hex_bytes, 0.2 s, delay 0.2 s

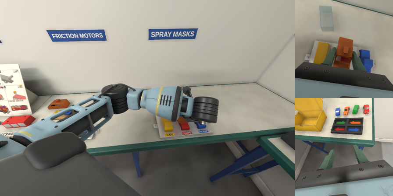R 560 369 -380, 67 67 33, 43 1 -90, 58. L 176 382 347, -1 75 66, 100 -2 3, 47. Base. Head 30 40. Camera 475, 0 64 77, 100 0 0

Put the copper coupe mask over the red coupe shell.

80080080080080080079E7F6807800800800800A03800800800800800
